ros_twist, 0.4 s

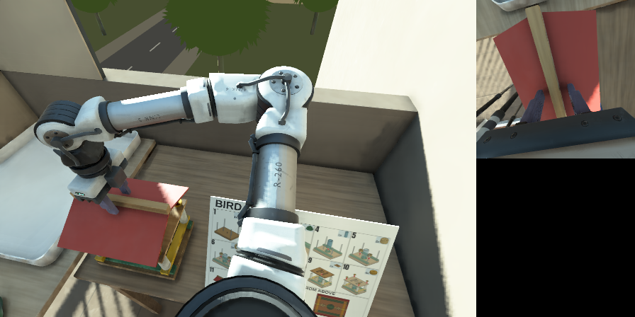R 513 316 260, 0 0 -100, 100 -10 0, 45. Base. Camera 250 7 711, 68 6 -73, 9 -100 0

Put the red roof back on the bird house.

twist: {linear: {x: 0.000, y: -0.001, z: 0.155}, angular: {x: 0.00, y: 0.00, z: 0.00}}
gripper: {position: 0.045}
cmd_vel: {linear: {x: 0.000, y: 0.000}, angular: {z: 0.000}}
